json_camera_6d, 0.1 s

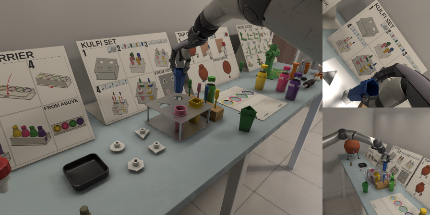R 64 -132 731, -3 89 46, -71 -34 61, 32, tips 13 15 104, 20 60 105, 5 60 105, -8 36 47. Base. Camera 399, 2 -89 -46
{"arm": {"position": [0.064, -0.132, 0.731], "rotation": [-0.700, 0.310, -0.643, -0.713, -0.342, 0.611], "gripper": 0.032, "thumb": [0.013, 0.015, 0.104], "index": [0.020, 0.060, 0.105], "middle": [0.005, 0.060, 0.105], "ring": [-0.008, 0.036, 0.047]}, "base": [0.000, 0.000, 0.000]}

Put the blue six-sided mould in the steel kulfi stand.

{"arm": {"position": [0.063, -0.127, 0.732], "rotation": [-0.700, 0.310, -0.643, -0.713, -0.342, 0.611], "gripper": 0.018, "thumb": [0.013, 0.029, 0.102], "index": [0.019, 0.054, 0.104], "middle": [0.005, 0.052, 0.103], "ring": [-0.008, 0.035, 0.048]}, "base": [0.000, 0.000, 0.000]}
